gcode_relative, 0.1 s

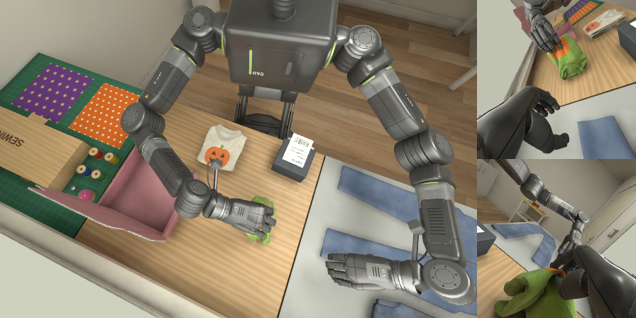R 533 51 149, 3 46 -89, 4 89 46, 0, tips 18 49 120, 28 57 126, 4 55 124, -13 50 121, -28 53 109. L 603 283 117, 1 -8 -100, -11 99 -8, 47, tips 15 -16 125, 21 -77 126, 4 -78 125, -13 -78 122, -27 -80 110. Base. Camera 613 -1 779, -36 -8 -93, -19 98 -1

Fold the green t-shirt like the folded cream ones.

T1 G91 G1 X-0.2 Y-12.9 Z11.3
T2 G91 G1 X0.0 Y0.0 Z0.0 A0.0 B0.0 C0.0 S47.1
